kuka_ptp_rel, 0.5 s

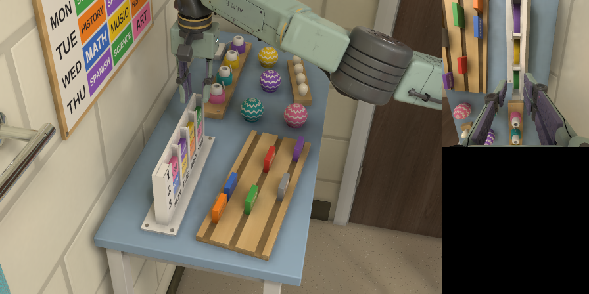R joints -53 113 91 76 67 95 -123, 793 129 162, 0 1 -100, 99 17 0, 29. Torso joints 563. Base. Camera 393 966 757, 30 -72 -62, -92 -39 1

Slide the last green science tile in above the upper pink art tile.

PTP_REL {A1 -17.90, A2 -3.23, A3 -8.21, A4 17.10, A5 2.07, A6 0.80, A7 1.54}
